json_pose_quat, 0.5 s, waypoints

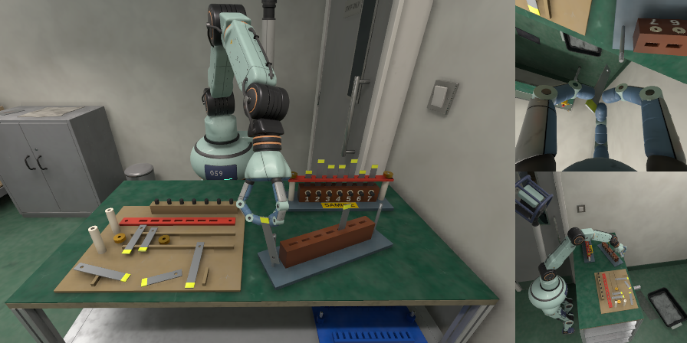R 664 185 171, 49 3 -87, 12 99 10, 17, tips 0 -19 133, 9 5 130, -17 10 133. Base. Camera 1040 156 493, -88 1 -47, 1 100 0
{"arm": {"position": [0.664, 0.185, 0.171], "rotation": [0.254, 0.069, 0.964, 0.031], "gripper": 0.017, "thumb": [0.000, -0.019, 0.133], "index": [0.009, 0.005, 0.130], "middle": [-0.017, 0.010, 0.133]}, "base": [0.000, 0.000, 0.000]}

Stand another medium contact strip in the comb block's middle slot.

{"arm": {"position": [0.611, 0.292, 0.181], "rotation": [0.234, -0.220, 0.947, 0.002], "gripper": 0.002, "thumb": [0.000, -0.015, 0.130], "index": [0.009, 0.005, 0.129], "middle": [-0.012, 0.004, 0.129]}}
